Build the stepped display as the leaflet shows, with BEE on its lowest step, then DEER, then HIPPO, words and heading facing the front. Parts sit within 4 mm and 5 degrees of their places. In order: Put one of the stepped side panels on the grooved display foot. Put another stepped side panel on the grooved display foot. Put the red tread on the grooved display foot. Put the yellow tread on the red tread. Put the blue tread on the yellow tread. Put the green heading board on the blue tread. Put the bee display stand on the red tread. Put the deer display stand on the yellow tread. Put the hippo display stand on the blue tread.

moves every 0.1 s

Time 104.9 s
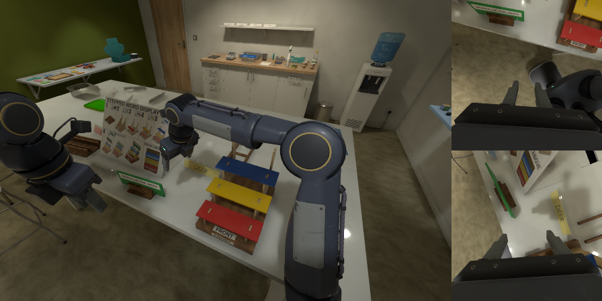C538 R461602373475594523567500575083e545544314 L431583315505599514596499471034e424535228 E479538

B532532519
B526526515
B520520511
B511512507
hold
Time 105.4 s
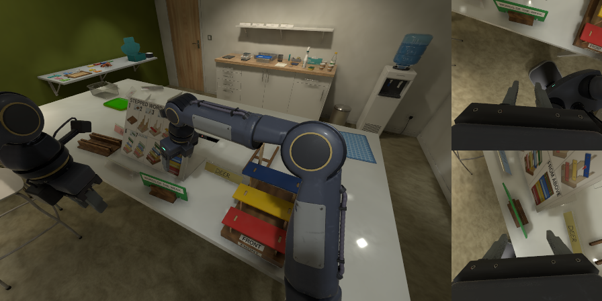C538 R462602373475594522567500575083e542544315 L432583314505599513596499471034e422535229 E479538

hold
hold
hold
hold
hold
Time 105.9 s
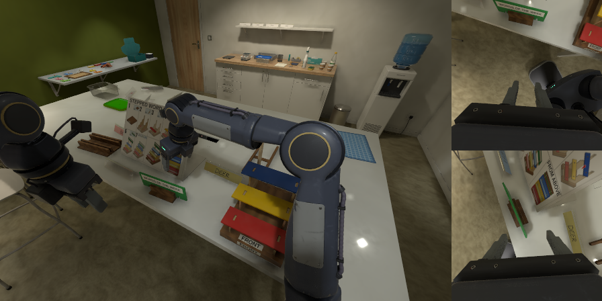C538 R461602374474594522567500575083e541545316 L431583315505599514596499471034e421535229 E479538

hold
R492504501500497500460
R482511504500492499460
R471518507499488499460
R464521509499486499500
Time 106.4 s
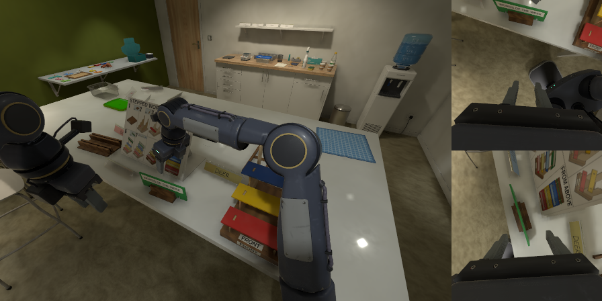C538 R454607376473594519558500581080e534549321 L431583315505599514596500471034e421535230 E479538

R461523509500485499460
R466523508500486499468
R476524505500490500500
R487525503500494500500
R496520501
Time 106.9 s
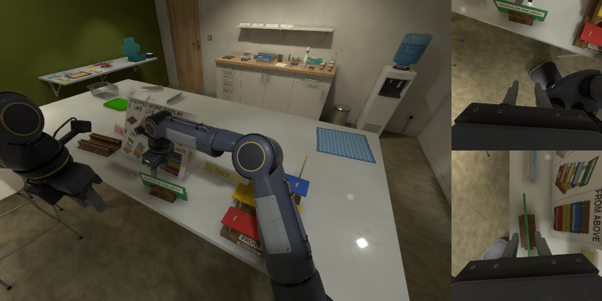C538 R438621380472595512539500592034e521560330 L431583315505599514596500471034e421535229 E479538

R500515500
R501508499
hold
hold
hold
hold
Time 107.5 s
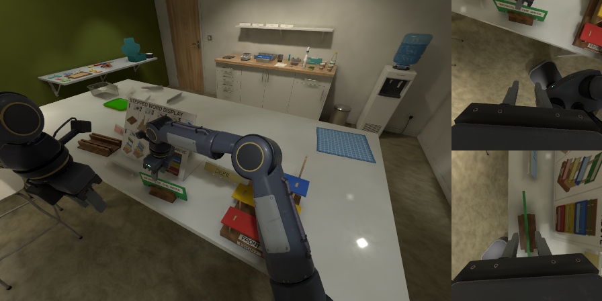C538 R438624380472595512539500592034e521561331 L431583315505599514596500471034e421535229 E479538

R501508499
R501518499
R501523500
R501522500
R501519499
